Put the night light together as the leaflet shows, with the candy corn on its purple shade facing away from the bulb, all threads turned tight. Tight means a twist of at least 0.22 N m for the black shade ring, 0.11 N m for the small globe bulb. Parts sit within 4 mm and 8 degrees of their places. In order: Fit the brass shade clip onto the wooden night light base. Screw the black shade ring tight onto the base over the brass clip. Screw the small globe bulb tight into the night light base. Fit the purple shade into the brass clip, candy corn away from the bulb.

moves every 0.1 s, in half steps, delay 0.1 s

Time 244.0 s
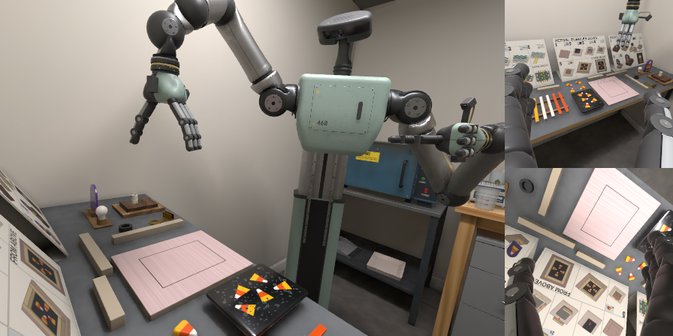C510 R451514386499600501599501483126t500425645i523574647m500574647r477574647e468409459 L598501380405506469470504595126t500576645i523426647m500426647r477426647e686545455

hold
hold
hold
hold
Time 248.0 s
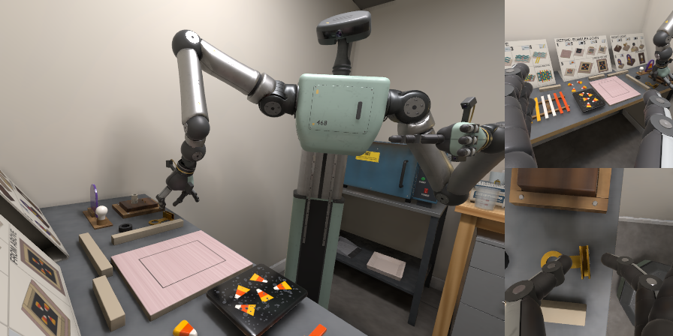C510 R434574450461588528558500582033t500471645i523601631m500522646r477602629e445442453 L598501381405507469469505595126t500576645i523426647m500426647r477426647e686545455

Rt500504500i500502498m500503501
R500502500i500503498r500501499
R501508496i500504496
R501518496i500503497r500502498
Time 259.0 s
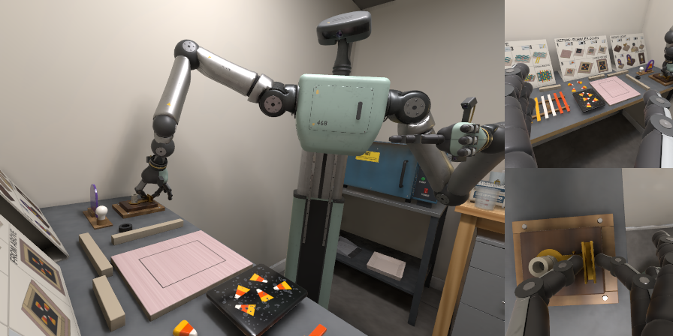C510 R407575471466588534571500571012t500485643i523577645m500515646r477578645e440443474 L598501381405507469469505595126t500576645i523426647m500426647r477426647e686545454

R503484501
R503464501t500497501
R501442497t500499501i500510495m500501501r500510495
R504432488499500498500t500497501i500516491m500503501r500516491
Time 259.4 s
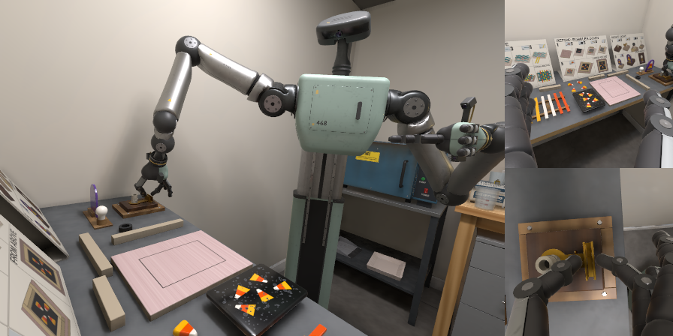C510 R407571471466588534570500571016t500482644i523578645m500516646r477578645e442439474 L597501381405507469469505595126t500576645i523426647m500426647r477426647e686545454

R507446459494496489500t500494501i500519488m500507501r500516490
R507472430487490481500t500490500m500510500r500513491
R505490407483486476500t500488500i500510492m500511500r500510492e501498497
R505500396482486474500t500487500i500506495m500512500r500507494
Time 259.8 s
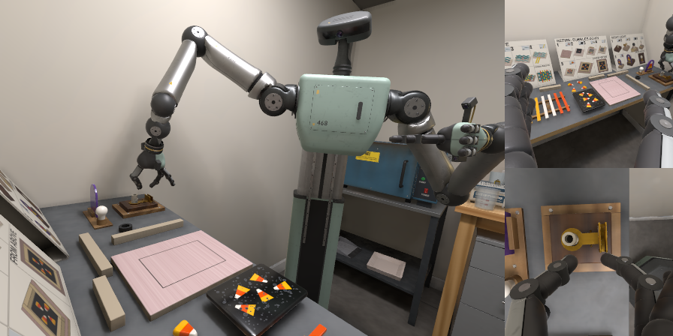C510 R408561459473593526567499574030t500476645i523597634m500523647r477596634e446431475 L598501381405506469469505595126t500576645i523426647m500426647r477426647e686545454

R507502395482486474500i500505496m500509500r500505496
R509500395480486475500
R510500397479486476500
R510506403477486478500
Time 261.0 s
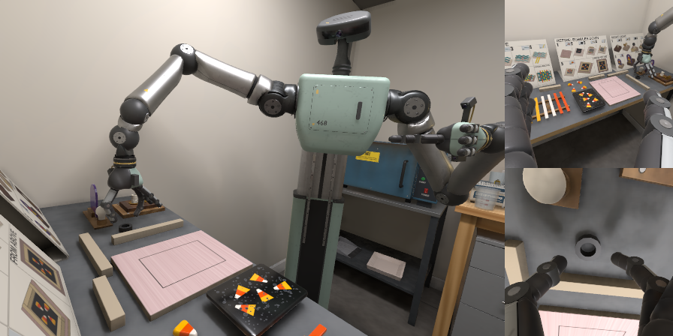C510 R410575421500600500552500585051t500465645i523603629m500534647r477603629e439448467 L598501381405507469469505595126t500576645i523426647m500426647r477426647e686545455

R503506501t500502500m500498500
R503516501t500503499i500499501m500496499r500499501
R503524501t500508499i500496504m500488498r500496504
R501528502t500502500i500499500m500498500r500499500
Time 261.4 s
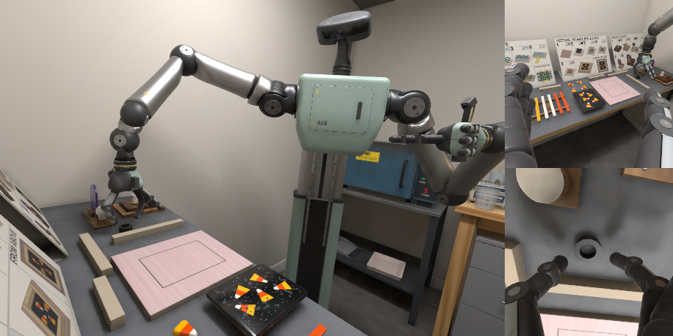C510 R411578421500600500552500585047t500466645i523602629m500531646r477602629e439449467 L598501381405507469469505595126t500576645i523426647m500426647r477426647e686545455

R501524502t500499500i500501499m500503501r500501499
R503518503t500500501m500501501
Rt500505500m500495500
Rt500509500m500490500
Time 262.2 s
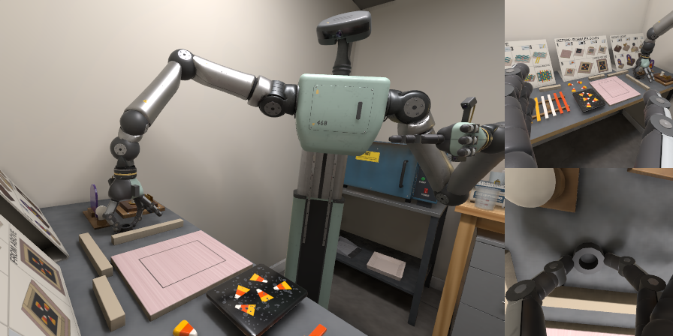C510 R411583421500600500552500585032t500474645i523602630m500524646r477602630e438453465 L598501381405507469469505595126t500576645i523426647m500426647r477426647e686545455

Rt500516495i500494505r500494505
R501494502t500517495i500494505m500476491r500494505
R501480502i500494505r500494505
R503462501i500493505r500493505
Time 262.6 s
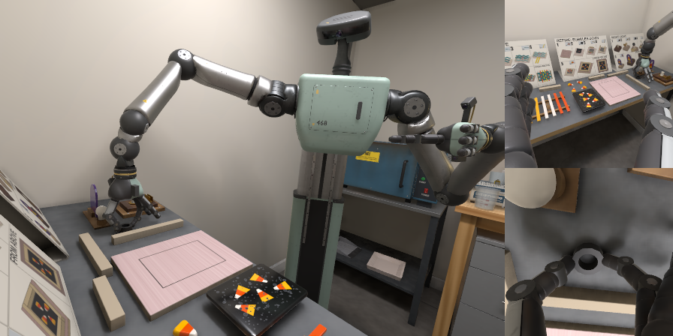C510 R411583421500600500552500585029t500475644i523595636m500522646r477595636e438453465 L597501381405507469469505595126t500576645i523426647m500426647r477426647e686545455

R503436501
R502420506
R501422515501492502500i500497502r500498501e516444520
R498436530501478502500i500497502r500497502e518446519
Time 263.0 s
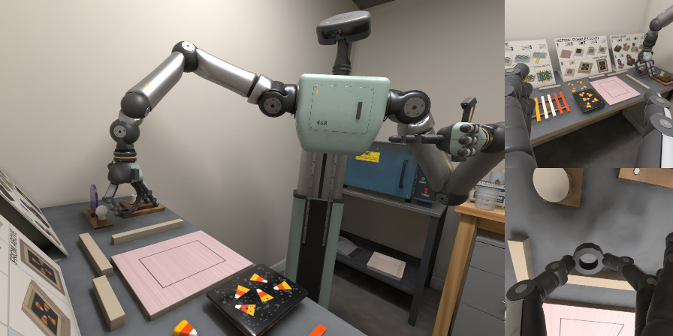C510 R410569421500600500552500586029t500475644i523589640m500522646r477589640e440446469 L598501381405507469469505595126t500576645i523426647m500426647r477426647e686545455

R493458551500444500500e518450521
R490480574500410500500e519454517
R489496587500394500500
R486500592500392500500r500501500
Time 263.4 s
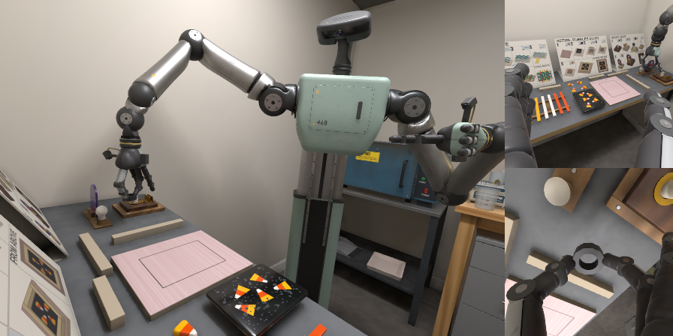C510 R409562434500600500504500600029t500475644i523586642m500522646r477586642e444434474 L598501381405506469469505595126t500576645i523426647m500426647r477426647e686545455

R486502592500394500500
R488502589500398500500r500502499
R492500571500420500500
R495500551500444500500
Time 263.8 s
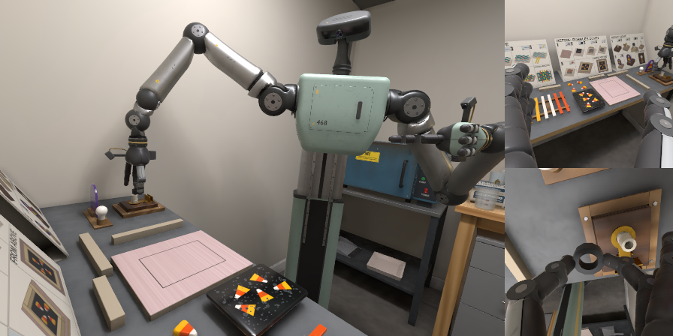C510 R406562453501600500434500575029t500475644i523586642m500522646r477587641e447428475 L598501381405507469469505595126t500576645i523426647m500426647r477426647e686545455

R497498533501462502500
R499498520501476502500
R500498511
R501498504500498500500
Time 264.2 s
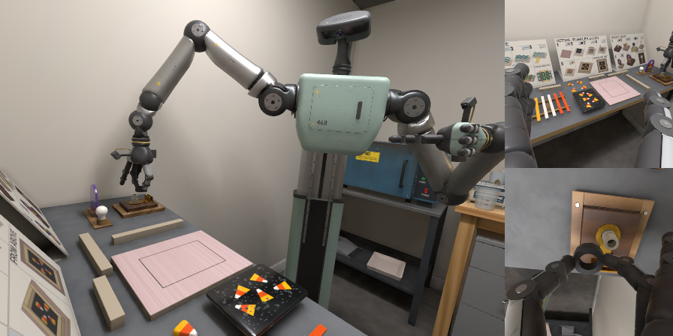C510 R404562459500600500417500556029t500475644i523586642m500522646r477588640e448426474 L597501381405507469469505595126t500576645i523426647m500426647r477426647e686545455

R503498501
hold
R501500502
R488504509
R475508513
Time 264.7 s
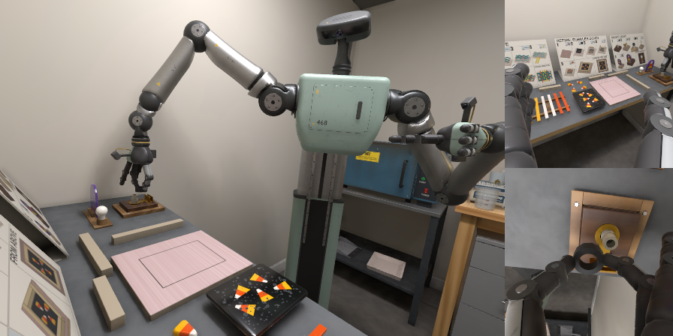C510 R404563459500600500417500556029t500475644i523586642m500522646r477588640e448427474 L598501381405507469469505595126t500576645i523426647m500426647r477426647e686545455

R472510516
R475510513
R484506510
R492502507
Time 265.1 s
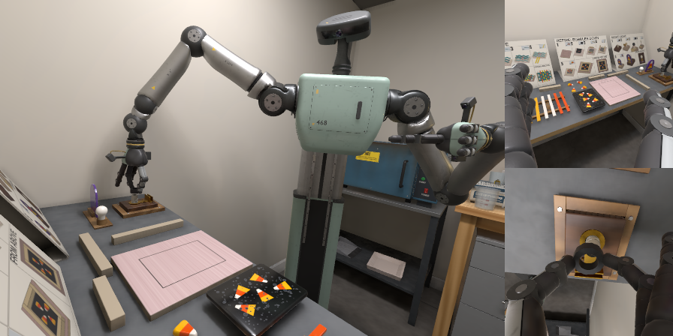C510 R398566462500600500417500556029t500475644i523586642m500522646r477588640e446431475 L597501381405507469469505595126t500576645i523426647m500426647r477426647e686545455

R497504503
R503508501
R503510501
R501512502
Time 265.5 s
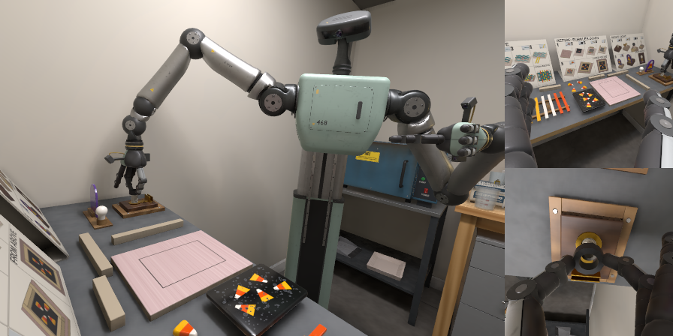C510 R397567462500600500417500556029t500475644i523586642m500522646r477588640e445433475 L598501381405507469469505595126t500576645i523426647m500426647r477426647e686545455

R503514501
R503514501
R503514503
R503516503
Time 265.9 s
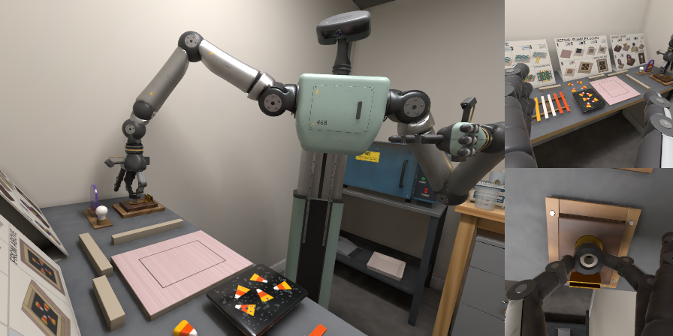C510 R397571462500600500417500556029t500475644i523586642m500522646r477588640e443435475 L597501381405507469469505595126t500576645i523426647m500426647r477426647e686545455

R503514501
R503512501498504501500
R503506501498532501500
R503500501500564500500
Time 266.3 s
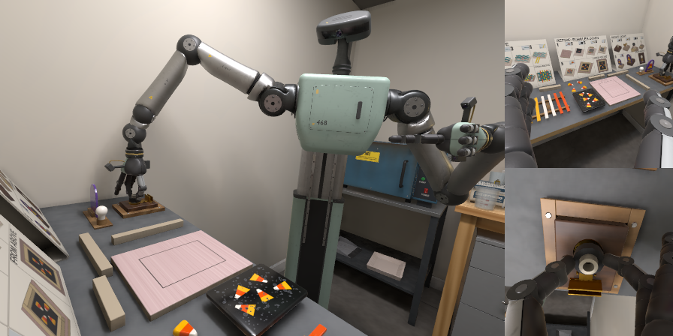C510 R397574462500600500419500559029t500475644i523586642m500522646r477588640e442438476 L597501381405507469469505595126t500576645i523426647m500426647r477426647e686545455

R503500501499590498500
R503500501499604498500
R502500499500612500500
R502500499502610499500
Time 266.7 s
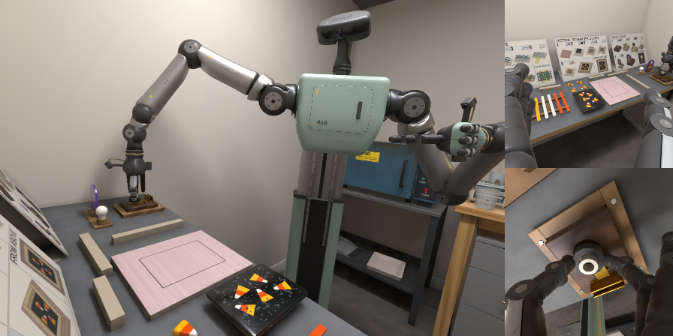C510 R397574462500600500475500597029t500475644i523586642m500522646r477588640e441439482 L598501381405507469469505595126t500576645i523426647m500426647r477426647e686545455

R500500500499612498500
R500500500499612498500
R500500500500612500500
R500500500500610500500
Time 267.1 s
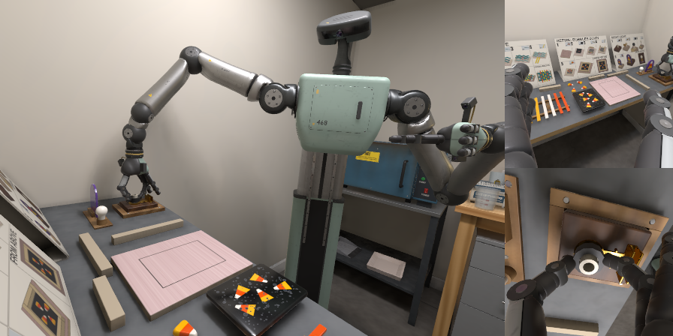C510 R397574462500600500555500583029t500476644i523586642m500523646r477588640e440443490 L598501381405507469469505595126t500576645i523426647m500426647r477426647e686545455

R500500500500612500500
R500500500500612500500
R500500500500612500500
R498500501500610500500
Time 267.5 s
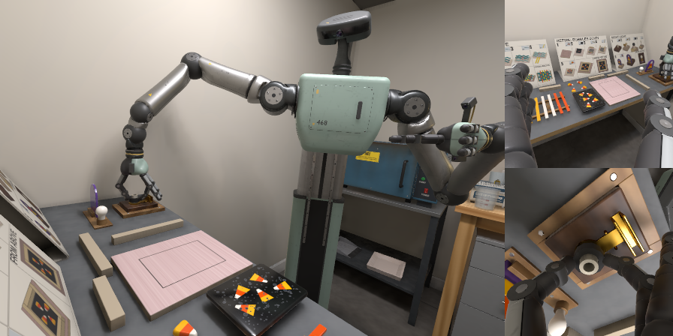C510 R397574462500600500599500515029t500476644i523586642m500523646r477588640e439446496 L598501381405507469469505595126t500576645i523426647m500426647r477426647e686545455

R499500503500612500500
R499500503499612498500
R499500503499612498500
R499500503500612500500
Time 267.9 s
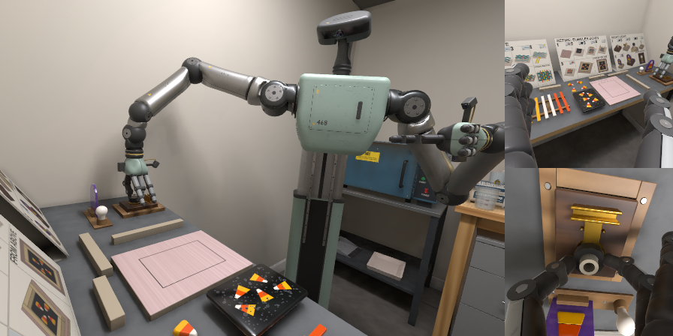C510 R397574462500600500578500437029t500476644i523586642m500523646r477588640e439450500 L598501381405507469469505595126t500576645i523426647m500426647r477426647e686545455

R501500502500612500500
R501500502500612500500
R499500503500612500500
R499500503500614500500
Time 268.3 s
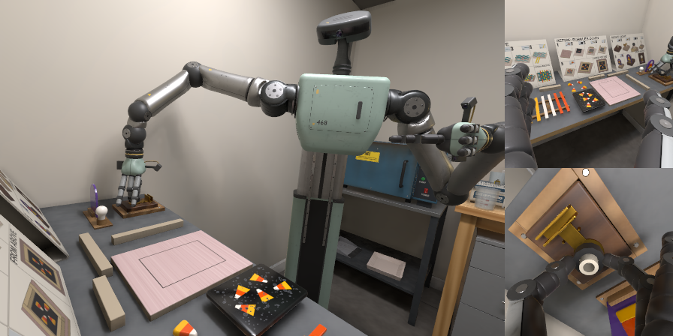C510 R397574462500600500506500400029t500476644i523586642m500523646r477588640e439453503 L598501381405507469469505595126t500576645i523426647m500426647r477426647e686545455

R501500502499612498500
R501500502499608498500
R501498502500596500500
R501498502500580500500
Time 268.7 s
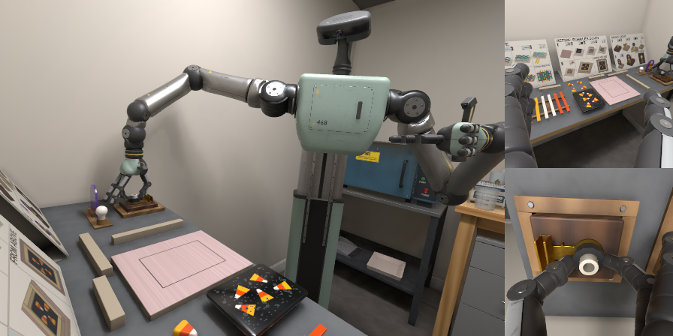C510 R397574462500600500431500427029t500476644i523586642m500523646r477588640e439456505 L598501381405507469469505595126t500576645i523426647m500426647r477426647e686545455

R501500502500548500500
hold
hold
hold
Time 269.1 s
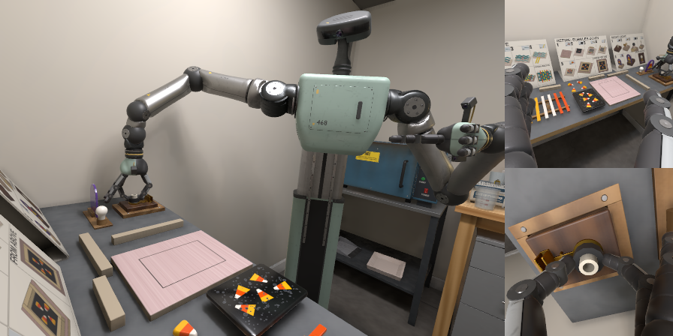C510 R397574462500600500413500450029t500475645i523586642m500522646r477588640e439457506 L598501381405507469469505595126t500576645i523426647m500426647r477426647e686545455

R501498502500500500500t500508498m500487496
Rt500501500m500499500
Rt500499500m500501500
hold
Rt500499500m500501500
hold
Rt500496500i500501499m500505500r500501499
Rt500495500i500509494r500507495
Rt500495500r500511492
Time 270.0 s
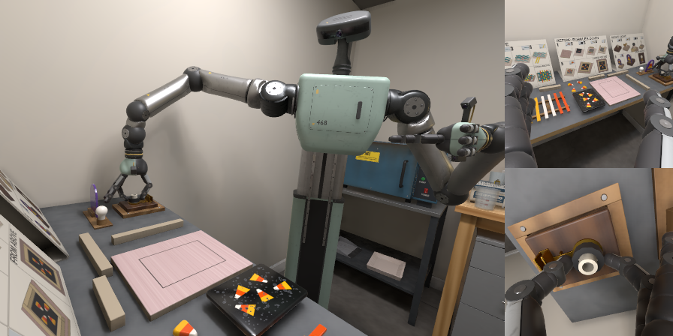C510 R397574462500600500413500450036t500472645i523586642m500526646r477588640e439457506 L597501381405507469469505595126t500576645i523426647m500426647r477426647e686545455

Rt500498500i500509493m500502500r500511492
R503496501500482500500i500506495r500505495
R503492501498452501500r500505496
R503492501498422501500i500505496
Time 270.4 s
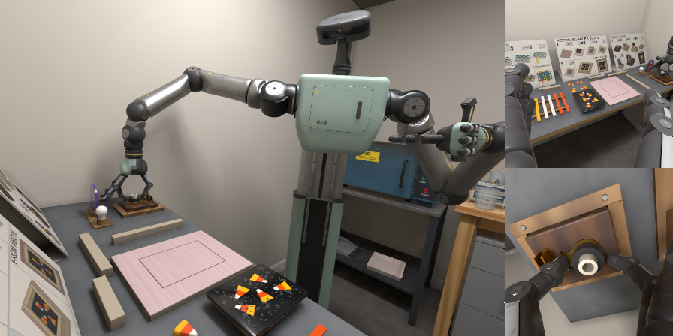C510 R397574462500600500416501446043t500468645i523594636m500529646r477599633e439457506 L597501381405507469469505595126t500576645i523426647m500426647r477426647e686545455

R503494501501402502500
R504496499501392502500r500501499
R504496499500388500500i500504497
R503498501500388500500i500504497
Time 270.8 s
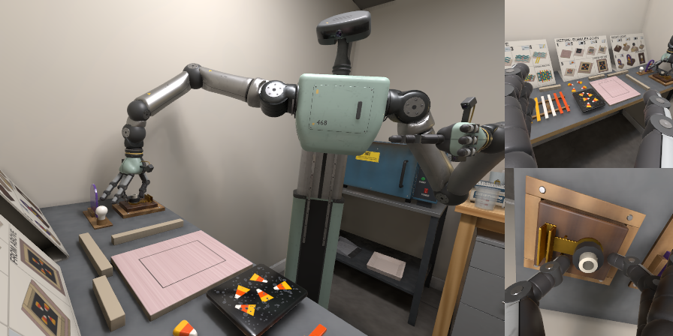C510 R397573462500600500469500405043t500468645i523597634m500530646r477602630e439454504 L598501381405507469469505595126t500576645i523426647m500426647r477426647e686545455

R503498503499388503500i500504496
R503496503499388503500i500503497
R503496503501388502500i500504497
R503498501500388500500
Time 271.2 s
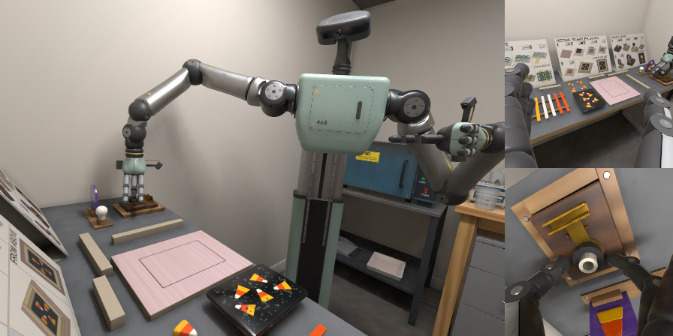C510 R397573462500600500551500414043t500468645i523599632m500530646r477602629e439450502 L597501381405507469469505595126t500576645i523426647m500426647r477426647e686545455

R503498501500390500500i500503497
R501496502499390503500
R503496503499388503500
R503498503500388500500
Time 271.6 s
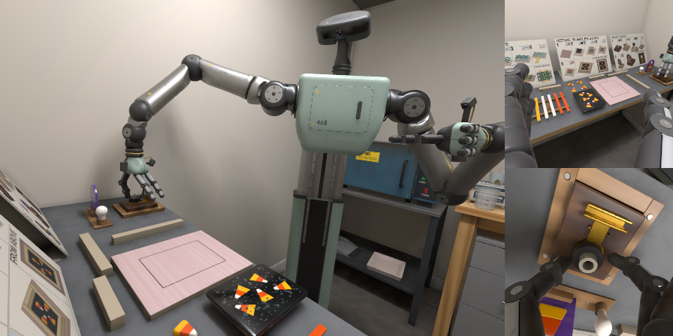C510 R397573462500600500598500480043t500468645i523602629m500530646r477602629e439447498 L597501381405507469469505595126t500576645i523426647m500426647r477426647e686545455

R503498503500388500500
R503496501499390503500
R503498501499388503500
R501498502500388500500
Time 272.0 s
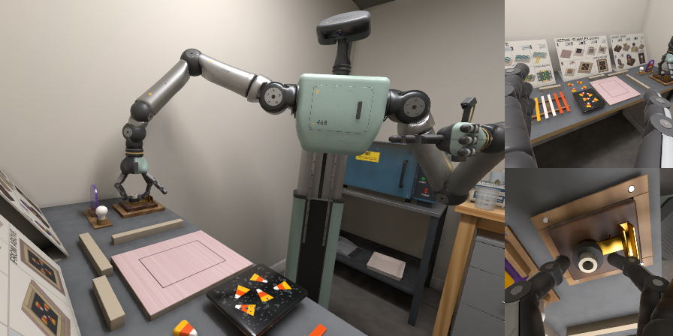C510 R397573462500600500580500560043t500468645i523603629m500530646r477602629e440443493 L597501381405507469469505595126t500576645i523426647m500426647r477426647e686545455

R501498502500388500500
R501496502498390501500
R501496502499390503500
R503496503499390503500
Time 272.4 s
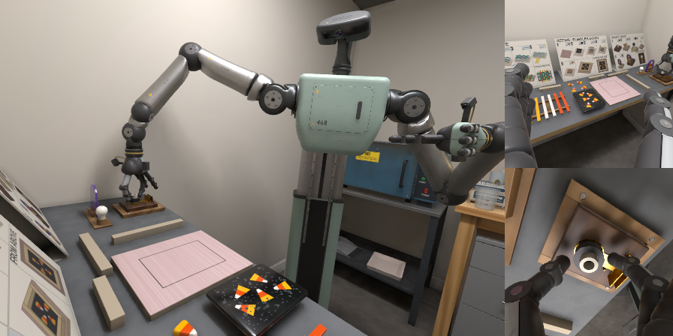C510 R397573462500600500508500600043t500468645i523603629m500530646r477602629e441440486 L597501381405507469469505595126t500576645i523426647m500426647r477426647e686545455

R503496501500390500500
R503500501500396500500
R503504501498410501500
R501504504498436501500t500504500m500497500
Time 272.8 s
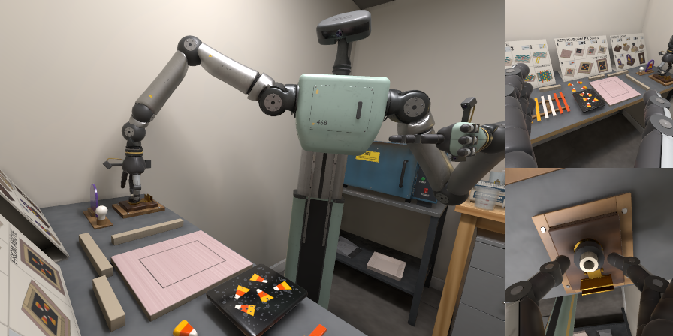C510 R397573462500600500433500574043t500468645i523603629m500530646r477602629e442438477 L598501381405507469469505595126t500576645i523426647m500426647r477426647e686545455

R501500504500472500500t500507500m500493500
Rt500510500m500490500
Rt500505499i500499501m500494499r500499501
Rt500516495i500495504m500476491r500496504
